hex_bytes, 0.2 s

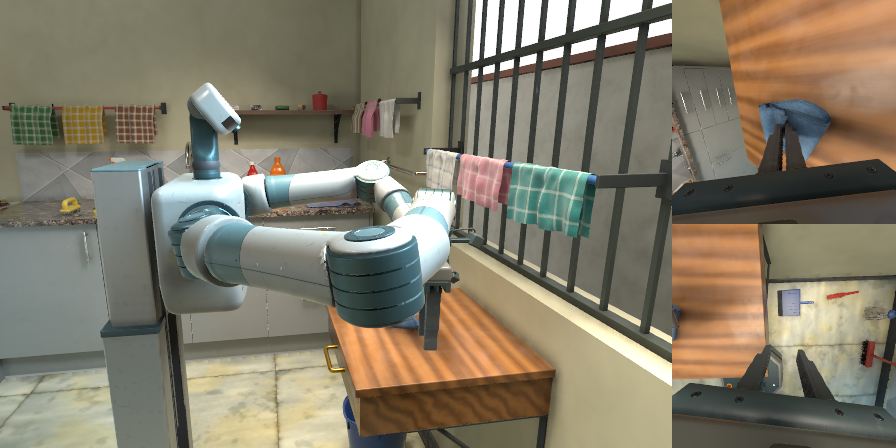R 178 411 776, -1 100 0, -2 0 -100, 47. L 177 521 1133, -18 76 62, 21 65 -73, 6. Base. Camera 1372, 0 23 97, 100 1 0

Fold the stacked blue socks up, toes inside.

800800800800800800A1C7FB8157EE6E87E77EFE1D800800800
